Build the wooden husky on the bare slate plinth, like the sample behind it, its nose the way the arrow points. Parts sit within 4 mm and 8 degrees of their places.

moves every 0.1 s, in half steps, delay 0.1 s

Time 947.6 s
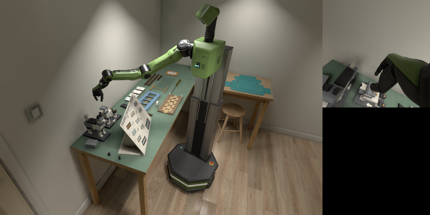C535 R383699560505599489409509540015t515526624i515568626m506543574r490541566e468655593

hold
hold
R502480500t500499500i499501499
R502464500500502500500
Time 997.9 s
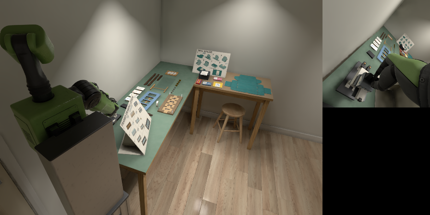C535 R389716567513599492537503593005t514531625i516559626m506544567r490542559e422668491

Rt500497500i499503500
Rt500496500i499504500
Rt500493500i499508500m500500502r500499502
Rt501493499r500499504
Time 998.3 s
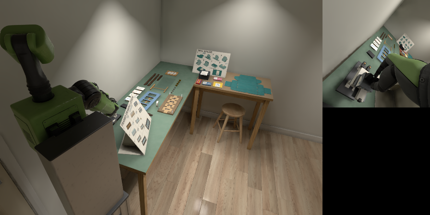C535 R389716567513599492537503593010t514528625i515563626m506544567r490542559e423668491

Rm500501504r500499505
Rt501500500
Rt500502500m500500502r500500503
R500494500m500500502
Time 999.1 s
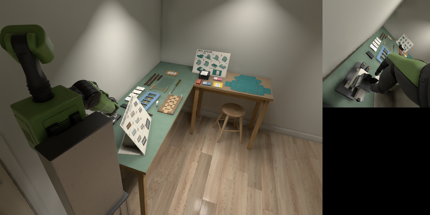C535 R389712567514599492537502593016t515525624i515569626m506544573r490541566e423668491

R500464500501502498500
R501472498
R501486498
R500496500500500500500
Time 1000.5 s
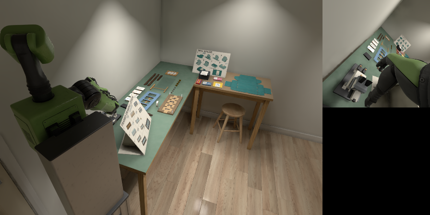C535 R389706567515599492539501592096t515489623i523605625m505599626r490541566e423666493

hold
R516488496506506500500t500511501i500489501m500491500
R536476491515512498500t500515501i500485501m500487500
R554462485521518497500m500487500
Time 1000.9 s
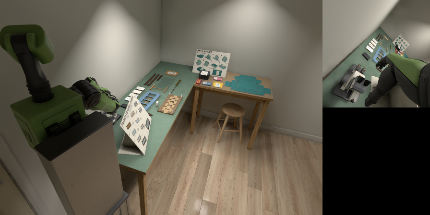C535 R391704567515599495541498591091t515494624i524599625m506601625r490541566e424666493

R560454477526520496500t500505500i500496500m500495500
R558448468530518498500t500503500i500499500m500498500
R550444459532516498500t500501500m500498500
R542440449533512499500
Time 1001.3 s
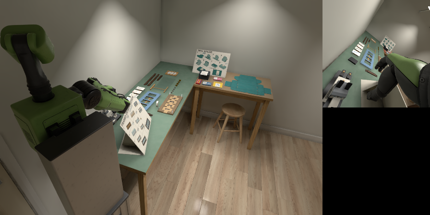C535 R404694562517598513553480583073t515503624i524591625m506592625r490541566e440663492

R534442441533508500500
R524454448527504501500
R515468460516502502500
R503484480506502500500
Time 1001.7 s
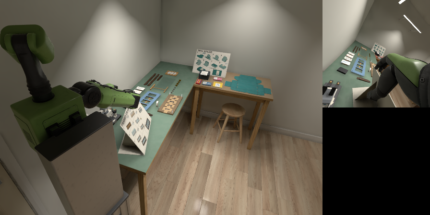C535 R410683552517593533557463574071t515504624i524591625m506590625r490541566e456654491

R500496494
R498500501500500500500
hold
hold
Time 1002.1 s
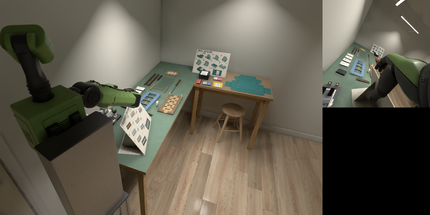C535 R410682551517592535557462573071t515504624i524591625m506590625r490541566e458653492

R501500498 B499500501
B495500507
B486500518
B476499532
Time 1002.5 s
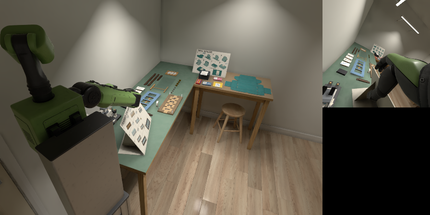C535 R409682550517592535556462574071t515504624i524591625m506590625r490541566e458653491

B466499545
R504496495 B459498555
B452497564
R500498500 B447497571
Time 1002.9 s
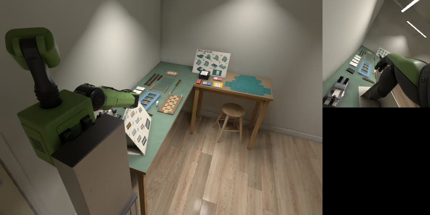C535 R399682540512592537545462581071t515504624i524591625m506590625r490541566e456653490

B443496574
R501500498 B442496576
R501500498 B442496576
B445496572
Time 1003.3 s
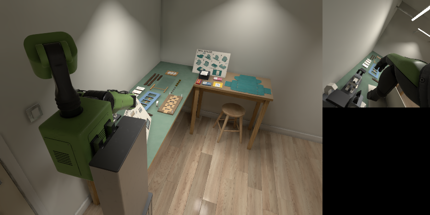C535 R385682520502592538524462589071t515504624i524591625m506590625r490541566e452653485

B449497568
B455497560
B462498550
B470498539
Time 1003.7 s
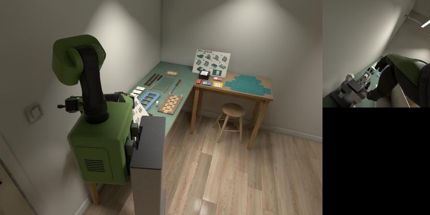C535 R378682505495592538508462592071t515504624i524591625m506590625r490541566e450653482

R498502501 B480499525
B490499512
hold
R496502501
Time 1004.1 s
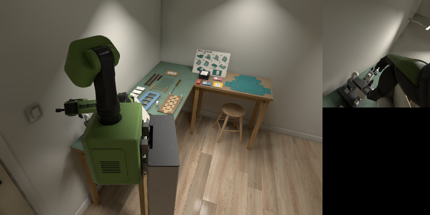C535 R377682500493592538503462592071t515504624i524591625m506590625r490541566e450653481

hold
hold
hold
hold
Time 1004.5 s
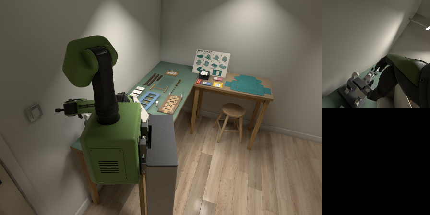C535 R377682500493592538503462592071t515504624i524591625m506590625r490541566e450653481

hold
B500500500
R500506500e500506500
R502520499e500522500
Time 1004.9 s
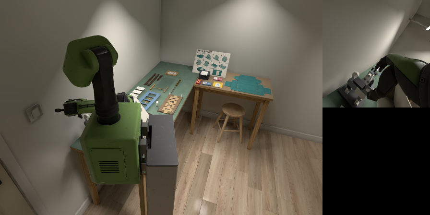C535 R377683500493592538503462592071t515504624i524591625m506590625r490541566e450653481

R502536499e500536500
R499540498e500542500
R497534500e497538500
R497520500e498522501
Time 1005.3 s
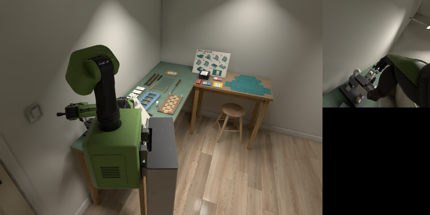C535 R377689500493592538503462592071t515504624i524591625m506590625r490541566e450659481

hold
R502498499
hold
hold
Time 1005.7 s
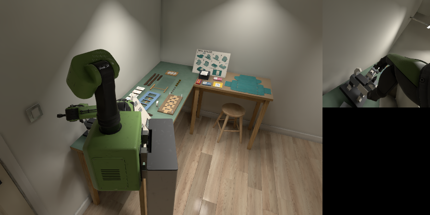C535 R377691500493592538503462592071t515504624i524591625m506590625r490541566e450662481

R498526507493506498500
R496556511486512496500
R493584511479514493500
R490598510475514492500
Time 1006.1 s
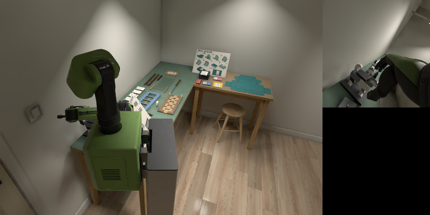C535 R376699501497595532507468595071t515504624i524591625m506590625r490541566e449665478

R489606509477512493500
R489608509479508496500
R492606512483504498500
R495606517486502501500
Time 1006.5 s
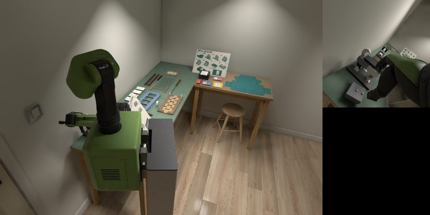C535 R374724503504599514514485598071t515504624i524591625m506590625r490541566e443678467

R501606517487500503500
R505602516489498506500
R507580512492498506500
R509552508
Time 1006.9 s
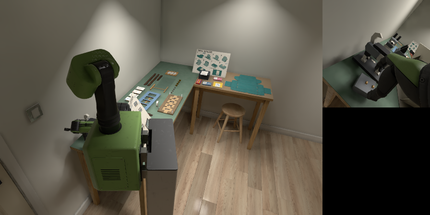C535 R374744506502600506513493599071t515504624i524591625m506590625r490541566e442682463

R505524503498500501500
hold
hold
R500498500
hold
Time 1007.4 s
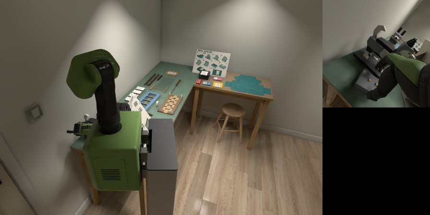C535 R375748507501600505513495599071t515504624i524591625m506590625r490541566e442683461

hold
hold
R500498500
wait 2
R500500500
hold
R498508501499500498500
R498524504495500497500
R500540503493500498500
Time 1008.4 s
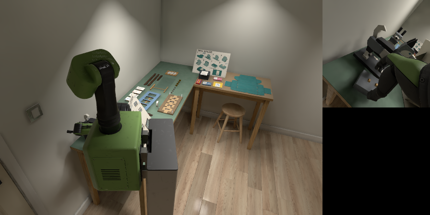C535 R375751507502600503513496599071t515504624i524591625m506590625r490541566e440683460

R501548502495498504500
R501540502498498507500
R503524500498500504500
R500510500500500503500
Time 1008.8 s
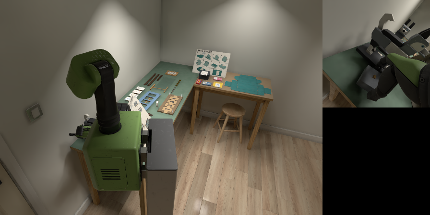C535 R375759507500600500513500599071t515504624i524591625m506590625r490541566e438684458

hold
hold
hold
Rt500509500i500492500m500492500
Rt500513500i500488500m500488500
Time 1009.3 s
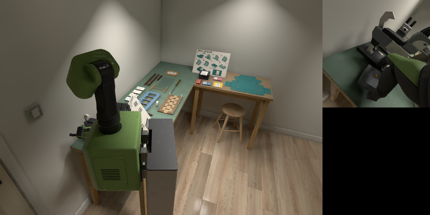C535 R375759507499600500512500599069t515505624i524589625m506589625r490541566e439685458

Rt500512500i500488500m500488500
Rt500511500i500488500m500489500
Rt500502500i500500499m500500499
Rt501510499i500499500m500498499r500500497
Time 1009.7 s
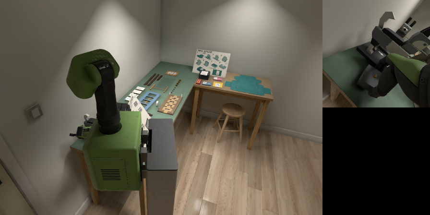C535 R375759507499600500512500599052t515512625i524579626m506579626r490541566e439685458

Rt502518497i499496499m500496498
Rt501516498i499494500m500494499r500500497
R500498500t501517497i499489499m500490498r500500497
R500496500m500489498
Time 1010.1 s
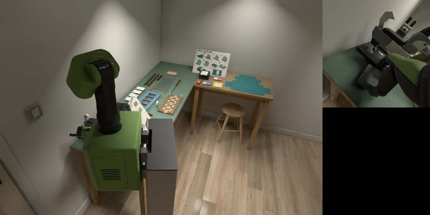C535 R375759507499600500512500599051t515515624i523581625m506581625r490541563e439685458

R500490500502500499500r500500497
R500482500502502499500r500500497
R500466497503502497500
R500446497507502497500t501518498i499491499r500501497
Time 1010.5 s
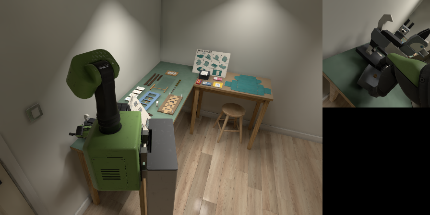C535 R375756508500600501513499599051t515514624i524580625m506580625r490541559e439684459

R500448497507502497500
R499472498
R499494498m500491498r500501499
hold
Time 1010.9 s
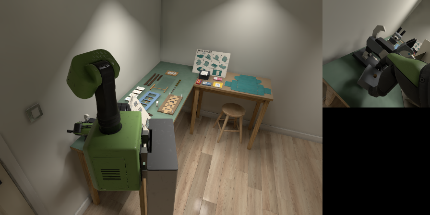C535 R375748507502600505514495599051t515514624i523580625m506580625r490542557e441683461

hold
hold
R496472495503500500500
R494444492506502498500
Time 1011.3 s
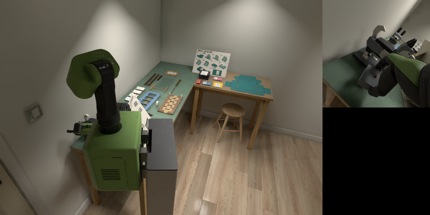C535 R375748507502600505514495599051t515514624i523580625m506580625r490542556e441683461

R493418488507502497500
R495406481509502495500
R500398474509502495500
R506402472509502495500
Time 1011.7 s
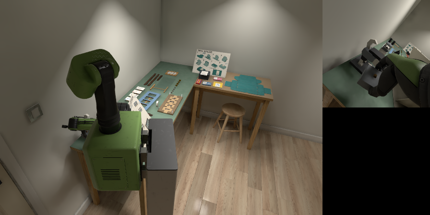C535 R374728504504599512516487598051t515514624i523580625m506580625r490542556e443679466

R507424477507502497500
R507450484505500496500
R504476492
R500492497
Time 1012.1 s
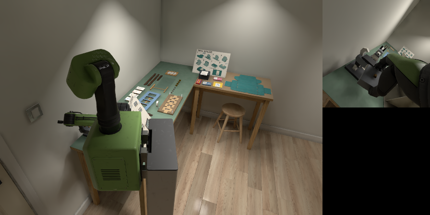C535 R376716500507598517516483597051t515514624i523580625m506580625r490542556e443676469

hold
hold
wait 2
B499500501
B495500505
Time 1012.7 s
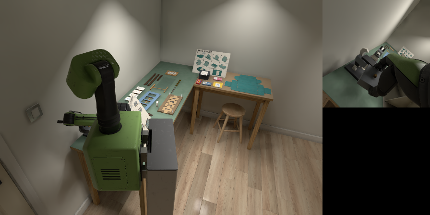C535 R376716500507598516516483597051t515514624i523580625m506580625r490542556e443676469

B490500512
B484500518
B479500524
B473499530
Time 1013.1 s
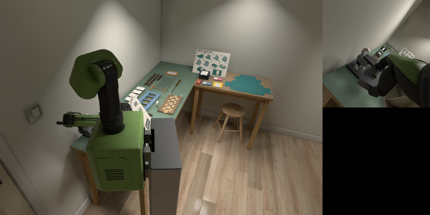C535 R375716497507598516513483598051t515514624i523580625m506580625r490542556e444676468

R502498499 B468499536
B463499540
R502498499 B459498545
R502498499 B454498552
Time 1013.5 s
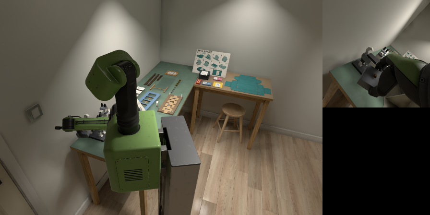C535 R375716486505598517501483599051t515514624i523580625m506580625r490542556e447676464

B450497556
B446497560
B442496565
B439496568
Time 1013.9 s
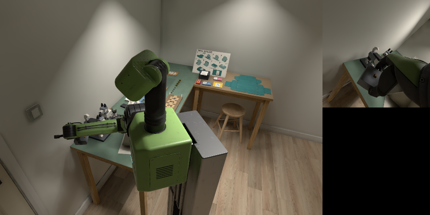C535 R377716472502598518486483598051t515514624i523580625m506580625r490542556e451676462

R500498500 B436496572
B433495574
B431495578
B429494579
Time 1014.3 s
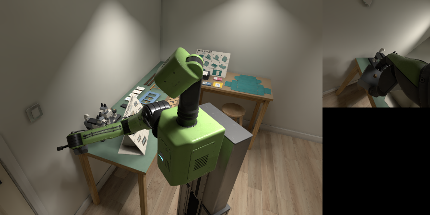C535 R384716452498598518466483592051t515514624i523580625m506580625r490542556e458676458

B427494581
B425494582
R500500500 B424494583
B424494585
